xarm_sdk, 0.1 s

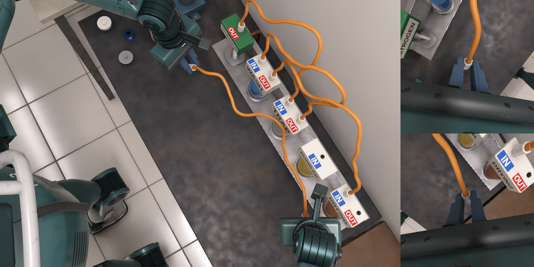R 529 -233 178, 26 14 -96, 86 -48 16, 13. L 494 204 168, 18 -28 -94, -94 -32 -9, 13. Base. Camera 320 -148 1140, 11 20 -97, 87 -50 0
right.set_servo_cartesian([529.3, -233.0, 178.4, 170.4, -14.2, 63.2])
right.set_gripper_position(102)
left.set_servo_cartesian([494.0, 204.1, 167.7, -174.6, -18.7, -72.9])
left.set_gripper_position(102)
base.move(0.0, 0.0, 0.0)

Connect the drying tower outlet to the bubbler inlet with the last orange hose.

right.set_servo_cartesian([530.8, -234.0, 197.6, 171.4, -26.2, 57.4])
right.set_gripper_position(0)
left.set_servo_cartesian([495.8, 177.8, 187.9, -175.2, -27.9, -70.2])
left.set_gripper_position(1)
